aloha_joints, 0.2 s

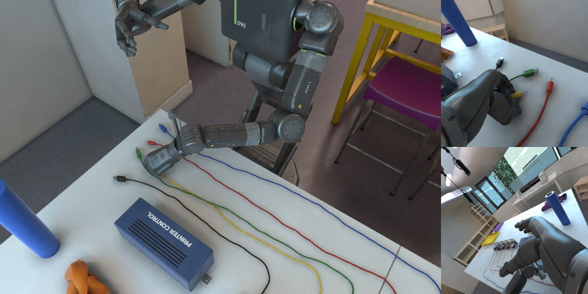R joints 51 42 -23 121 -103 52 -98, 439 -66 427, -4 98 -18, 99 6 9, 96, tips 15 -12 123, 21 106 124, 4 106 125, -13 107 122, -28 104 102. L joints 40 10 -40 75 44 -59 19, 540 -32 -5, -16 -39 -91, -92 38 0, 1, tips 18 -34 106, 19 -57 107, 6 -43 69, -10 -40 61, -21 -40 55. Torso joints 392. Base. Camera 914 599 953, -46 -42 -78, -64 76 -3
[0.690, 0.166, -0.703, 1.313, 0.767, -1.033, 0.340, 0.01, 0.018, -0.034, 0.106, 0.019, -0.057, 0.107, 0.006, -0.043, 0.069, -0.010, -0.040, 0.061, -0.021, -0.040, 0.055, 0.897, 0.729, -0.394, 2.118, -1.795, 0.902, -1.705, 1.00, 0.015, -0.012, 0.123, 0.021, 0.106, 0.124, 0.004, 0.106, 0.125, -0.013, 0.107, 0.122, -0.028, 0.104, 0.102, 0.392, 0.000, 0.000, 0.000]

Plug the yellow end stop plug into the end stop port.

[0.693, 0.165, -0.702, 1.312, 0.768, -1.034, 0.340, 0.00, 0.018, -0.039, 0.104, 0.020, -0.052, 0.105, 0.006, -0.043, 0.066, -0.010, -0.040, 0.058, -0.021, -0.040, 0.053, 0.897, 0.729, -0.394, 2.117, -1.795, 0.902, -1.705, 1.00, 0.015, -0.012, 0.123, 0.021, 0.106, 0.124, 0.004, 0.106, 0.125, -0.013, 0.107, 0.122, -0.028, 0.104, 0.102, 0.392, 0.000, 0.000, 0.000]
